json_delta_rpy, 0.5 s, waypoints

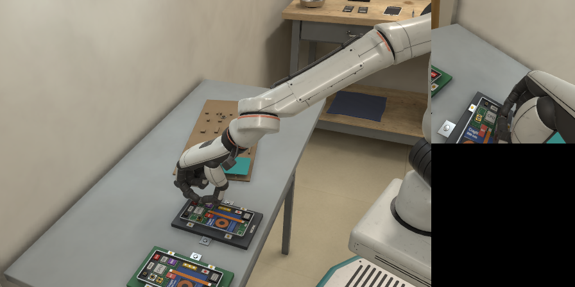R 468 443 27, -2 8 -100, 96 27 0, 0, tips 24 52 155, 26 80 158, 9 63 97, -14 58 86, -31 57 78. Base. Camera -74 927 706, 58 -58 -57, -74 -67 -5

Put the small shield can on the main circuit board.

{"arm": {"position": {"x": 0.0, "y": 0.3, "z": -5.7}, "rotation": {"roll": 1.0, "pitch": 0.5, "yaw": -1.0}, "thumb": {"thumb_x": 0.6, "thumb_y": 3.4, "thumb_z": -1.7}, "index": {"index_x": 0.7, "index_y": -3.2, "index_z": -1.7}, "middle": {"middle_x": -0.1, "middle_y": 0.0, "middle_z": -0.1}, "ring": {"ring_x": -0.3, "ring_y": 0.3, "ring_z": -0.3}, "little": {"little_x": 0.6, "little_y": -0.1, "little_z": -0.1}}, "base": {"forward": 0.2, "left": 0.2, "turn_left": 0.0}}
